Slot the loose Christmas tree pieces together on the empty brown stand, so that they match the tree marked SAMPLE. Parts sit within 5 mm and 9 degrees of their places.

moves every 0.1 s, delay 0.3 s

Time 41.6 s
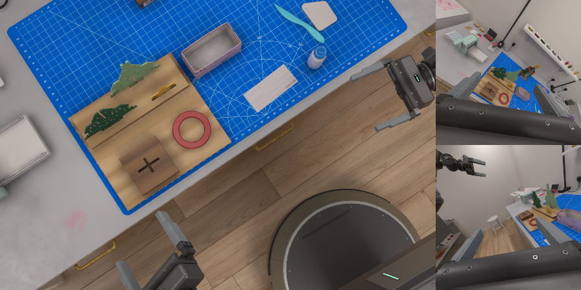C583 R576786308408507461462515592110e688814315 L466735240449550570560463570110e496693130

hold
B504500504
B516500514
B531501528
L497502503e503498499 B545502540
Le505497499 B554502548
R497501501 L497501501 B560503552
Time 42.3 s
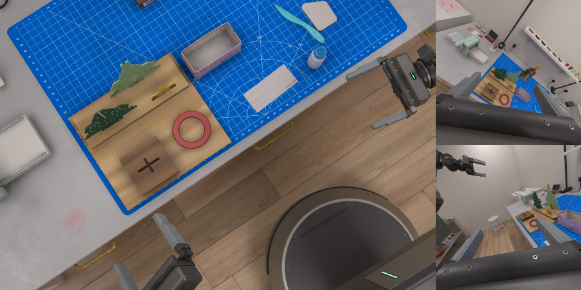C583 R569786311410507458459514590110e681814323 L463734238446549568558463573110e495693130

B560503553
B555502548
B546502539
B534501531
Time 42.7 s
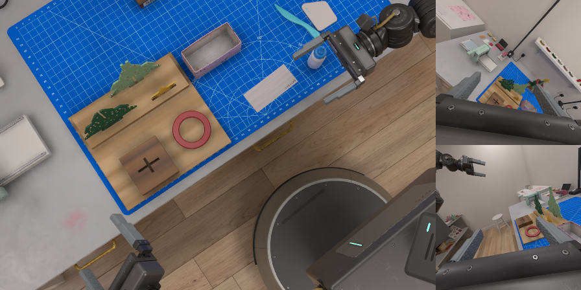C583 R539786324417507445446515583110e648814351 L444735236437550559546463581110e495693133

B518501516
R504498498 L504499499e495502500
hold
L503499499
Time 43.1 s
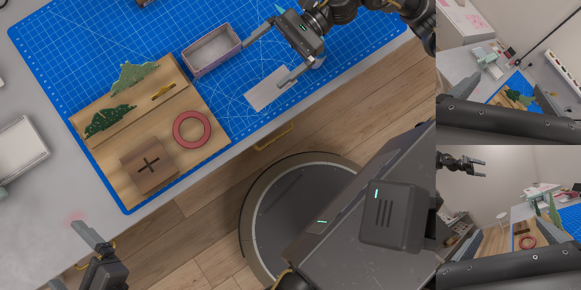C583 R519787330422507437439515578110e627814366 L433735233432550553539463584110e494693135

hold
hold
hold
hold
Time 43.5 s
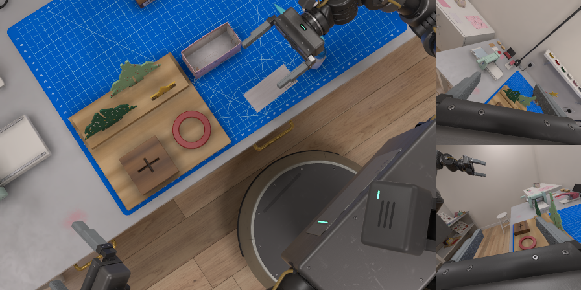C583 R521786329422507438439514578110e627814366 L434735233432550554539463584110e492693136

hold
hold
hold
hold
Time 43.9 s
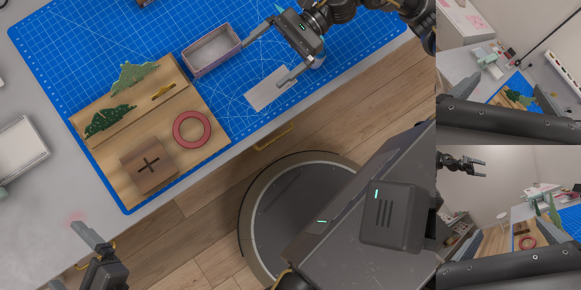C583 R521786329422507438439514578110e627814366 L434735233432550554539463584110e492693136

L499500499
L497501496500500499500
L492503493500500497500
L488506490501500495500
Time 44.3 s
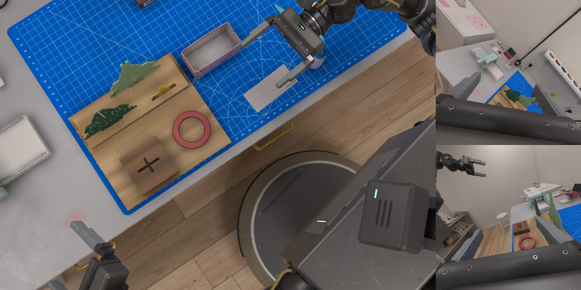C583 R521786329422507438439515578110e627814366 L434735233432550554539463584110e492693135

L484510487501501494500
L482513485501502493500e490527487
L480518485501503491500e487531487
L480523486501505489500e483537488
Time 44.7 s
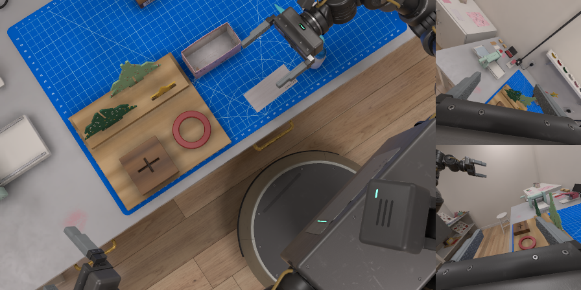C583 R521786329422507438439515578110e627814366 L430737230435553554537460584110e489700132

L480529490501508488500e477543491
L480534495502511487500e474547494
L482539501503515487500e470550500
L486543509504518487500e467552506
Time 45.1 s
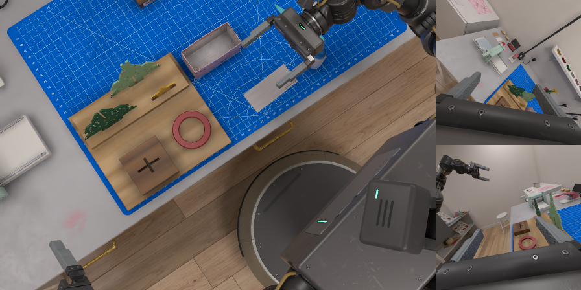C583 R521786329422507438439515578110e627814366 L423744225445560558537454581110e485710128

L491545519505522488500e463553514
L495545530506526488500e458551524
L500542539507529490500e456545533
L505539547508531492500e457541541
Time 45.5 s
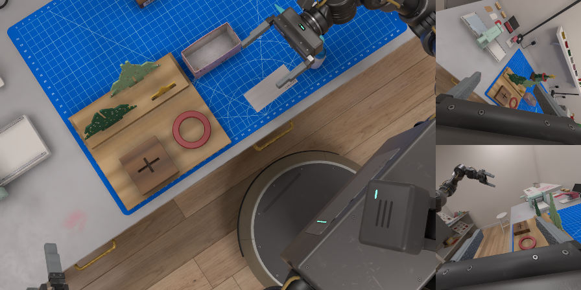C583 R521786329422507438439514578110e627814366 L416762227474564572546442568110e470735129

L511533553509532494500e458533549
L515525557510533496500e458522557
L517516558511533499500e462512563
L518511558511532502500e465503567
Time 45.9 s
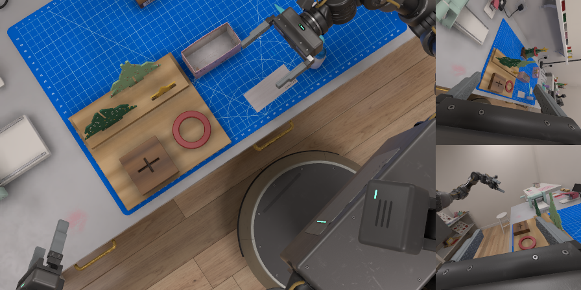C583 R521786329422507438439515578110e627814366 L418777244514556581560430538110e453751144

L518506556511531505500e470492570
L516503552509528508500e476484571
L513501549508525512500e483478570
L511502545507523516500e489474567
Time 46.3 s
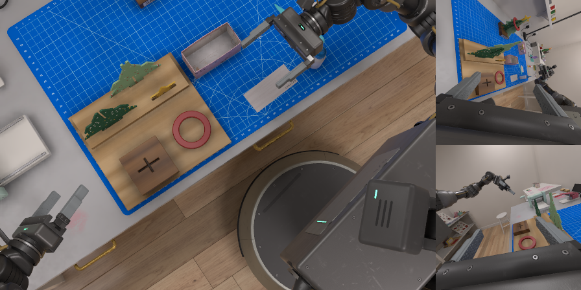C583 R521786329422507438439515578110e627814366 L424782267549545575569428497110e439753170

L506502540507521519500e496470562
L502502534506520521500
L498500529504518523500
L495498524503517524500
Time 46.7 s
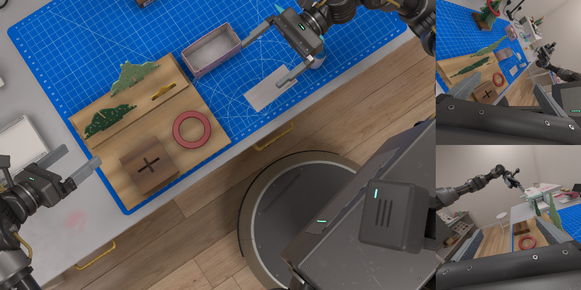C583 R521786329422507438439515578110e627814366 L428783283562548562575441470110e434746190

L492494520503516523500
L490491517503515522500e514470541
L488488514502514521500e515472537
L488487511501512520500e515475530
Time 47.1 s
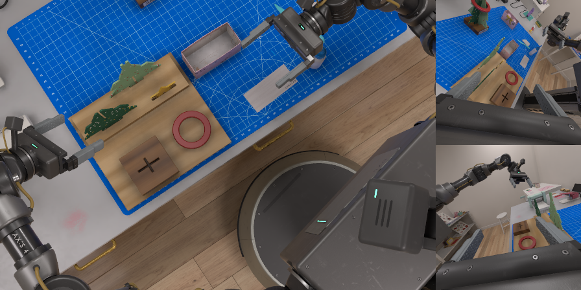C583 R521786329422507438439515578110e627814366 L427782295558565549578471445110e436730216

L489486508501510517500e514478523
L491487506501508514500e512483518
L493488504500507511500
L495491503500505508500
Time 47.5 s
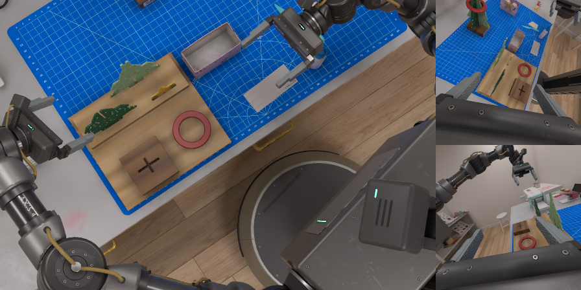C583 R521786329422507438439515578110e627814366 L422777300547578542573493432110e442720228

L497495502500503505500
hold
hold
hold
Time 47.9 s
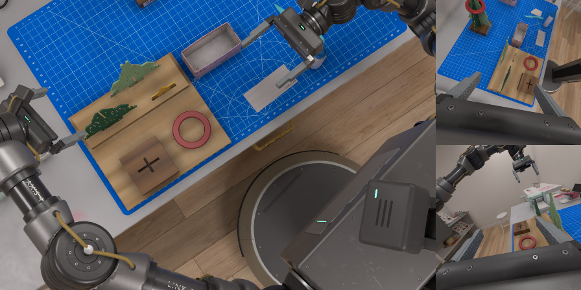C583 R521786329422507438439515578110e627814366 L420774301541583539568501426110e445715232

hold
hold
L501510499499502500483
L501523499499504501460
L501539499498506501460
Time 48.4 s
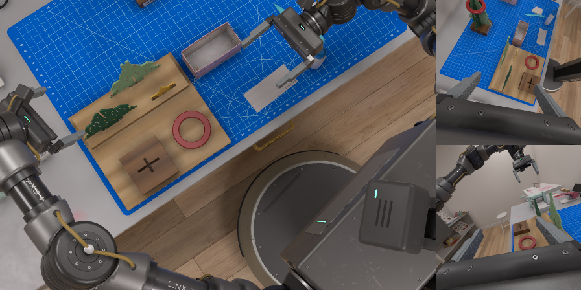C583 R521786329422507438439515578110e627814366 L420774301540583539568502426110e445715232

L502549500498508501460
L506553502498508501464
L510551506498506502472
L512540507499504501500e495525506
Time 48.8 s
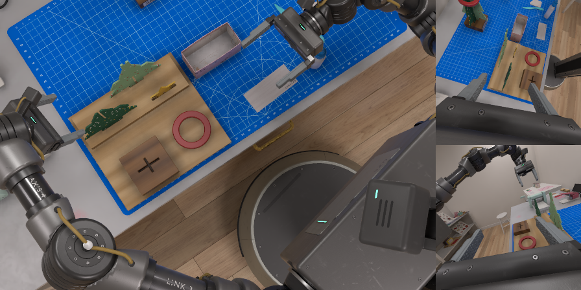C583 R521786329422507438439515578110e627814366 L420787301542584533562500421072e444721234

L511528506
L506514504
hold
L500500500500500501500
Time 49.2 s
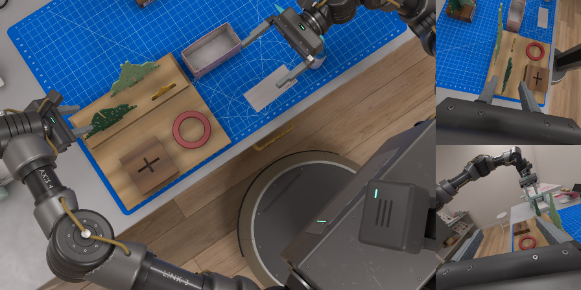C583 R521786329422507438439515578110e627814366 L424803303543585529556500417044e442731237

hold
hold
L500500500
L502504501
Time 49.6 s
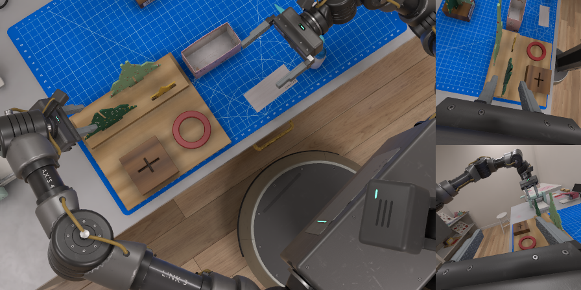C583 R521786329422507438439515578110e627814366 L425805304543586529556500417044e441731236

L506510503
L510517505500500500494
L511521507
L511522507500500500488
L511522507
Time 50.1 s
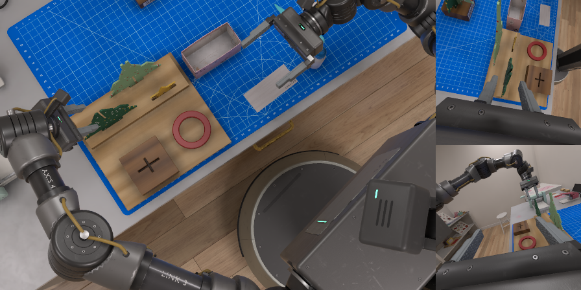C583 R521786329422507438439515578110e627814366 L426806304543586529556500417044e441732236

L511520507500500500494
L510519506
L507513505
hold
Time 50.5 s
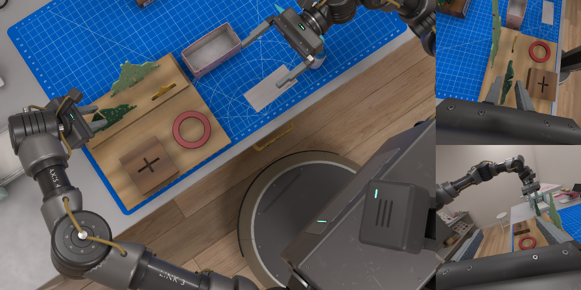C583 R521786329422507438439515578110e627814366 L431816307543586529556500417023e440739236

L501501501
hold
L500500500500500500478
hold
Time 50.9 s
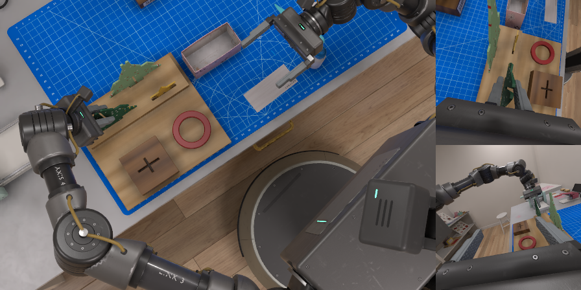C583 R521786329422507438439515578110e627814366 L433820309543586529556500417022e440742237

hold
hold
hold
hold
hold
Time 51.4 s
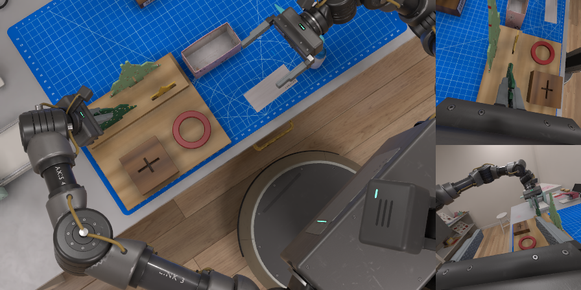C583 R521786329422507438439515578110e627814366 L433821309543586529556500417004e440742237

hold
L500490500
L500479499
L503469496
L509468490
L519476479
L528489468
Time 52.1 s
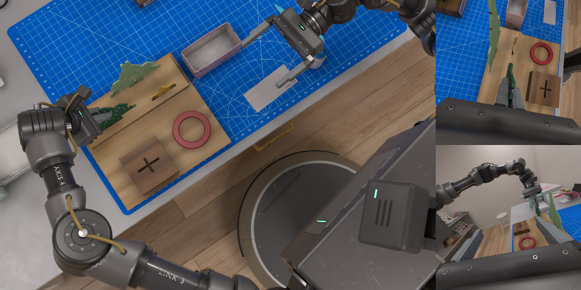C583 R521786329422507438439515578110e627814366 L433816309543586529556500417004e440737236

L534498461
L536500459
L537500460
L535502463
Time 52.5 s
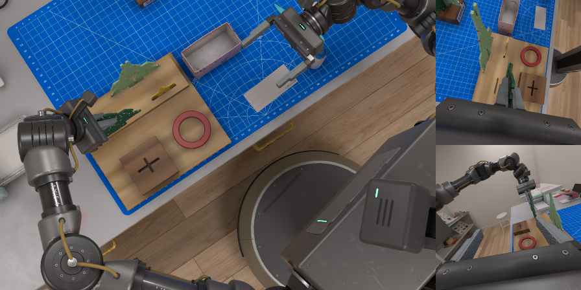C583 R521786329422507437439515578110e627814366 L441808300542586529556500417004e436734219

L526507472
L515513483
L506511493
hold
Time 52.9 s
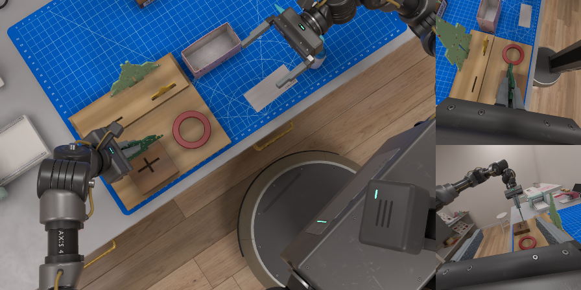C583 R521786329422507437439515578110e627814366 L455808285542586529557500418004e434737202

hold
hold
hold
L500501500500501500500
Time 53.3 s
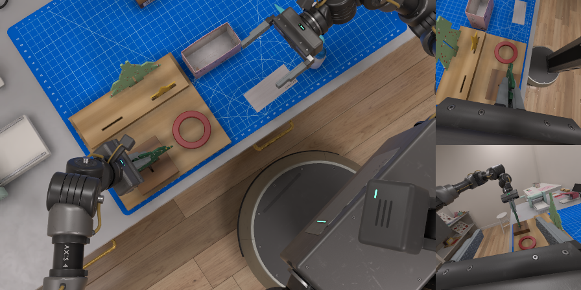C583 R521786329422507438439515578110e627814366 L457812282543586529556500417004e434739200

L500503500
L500505500
L500506500
L500506500
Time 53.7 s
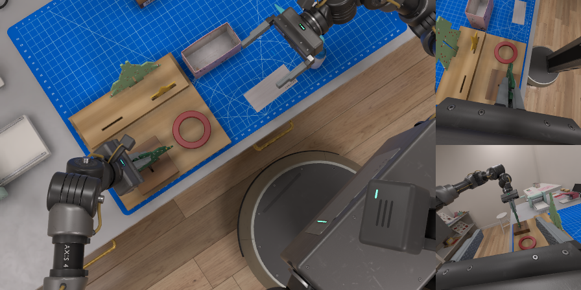C583 R521786329422507438439515578110e627814366 L457812282543586529556500417004e434739200

L500505500
L500505500
L500505500
L500505500
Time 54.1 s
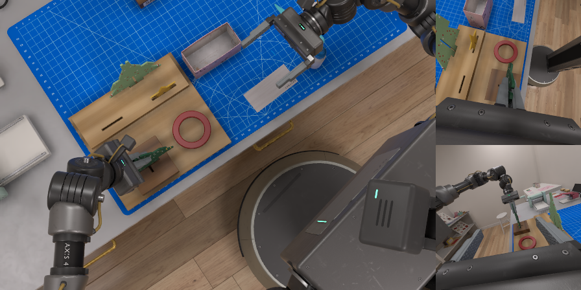C583 R521786329422507438439515578110e627814366 L457814282543586528556500417004e434740201

L500505500
L500505500
L500505499
L500504499
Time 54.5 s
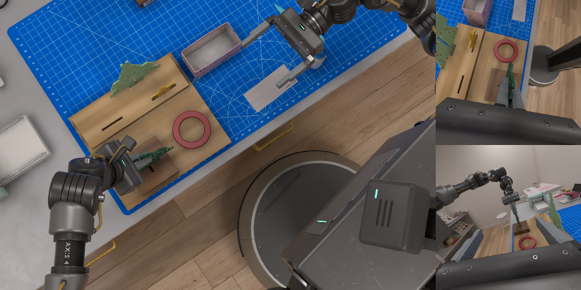C583 R521786329422507438439515578110e627814366 L457816282543586528555500417004e433741201

hold
L500500500 B500500500
hold
hold
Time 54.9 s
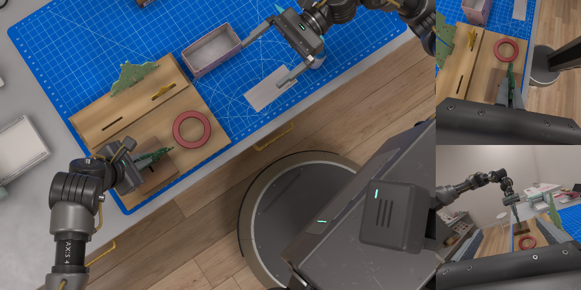C583 R521786329422507438439514578110e627814366 L457818282543586529555500417004e433742201

hold
hold
hold
L500500500500500500514
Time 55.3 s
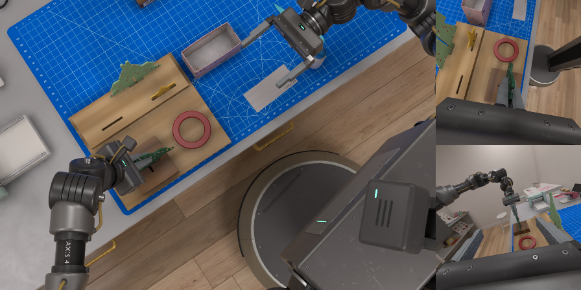C583 R521786329422507438439515578110e627814366 L457818282543586528556500417004e433742201

hold
hold
hold
L498495498500500500506
L493486495
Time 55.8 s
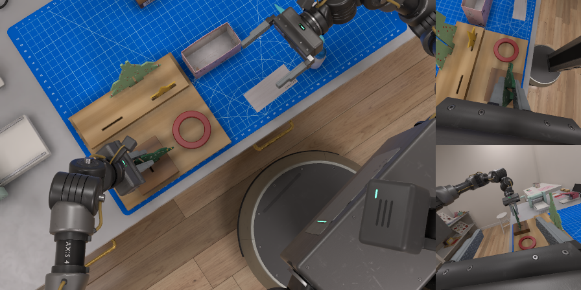C583 R521786329422507438439515578110e627814366 L457818282543586529556500417018e433742201

L487473491500500500511
L481461488
L478455491500500500508
L478455501499500501500
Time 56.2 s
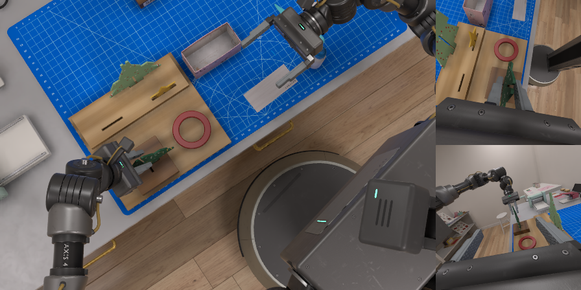C583 R521786329422507438439515578110e627814366 L455814281543586528556500417030e433741200

L482462518498501502500
L487471537498501503500
L492480550497500504503
L493484554497500504500
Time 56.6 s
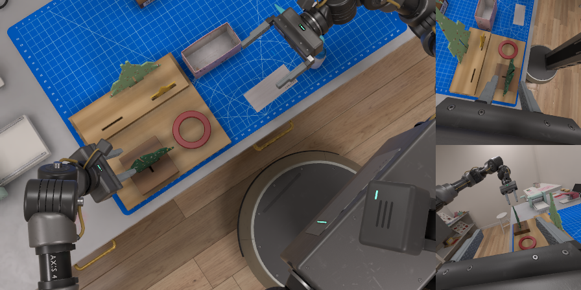C583 R521786329422507438439514578110e627814366 L447798279542586528556500417043e435732197

L493484554497500504500
L494484553498500504500
L494484553498499504500e531479566
L493485553498499504500
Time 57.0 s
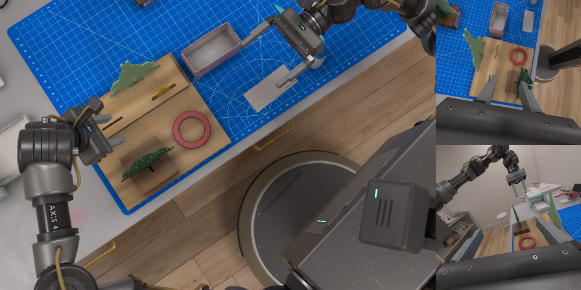C583 R521786329422507438439515578110e627814366 L443788300538589524555499417046e440722224

L495491553498500505503
L499503550498500505500
L503514541498500504500
L505521525
